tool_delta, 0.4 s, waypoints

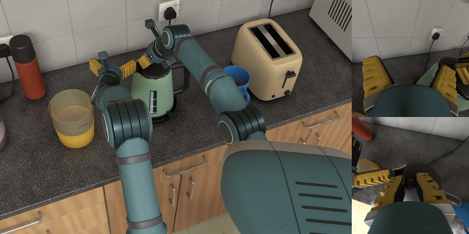R -23 978 981, -40 84 37, 69 1 73, 19. L -138 995 976, 3 25 97, 100 -3 -2, 87. Camera 1219, 5 79 61, 100 -7 0

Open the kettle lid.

R509508480518514513490 L493499501501499503499
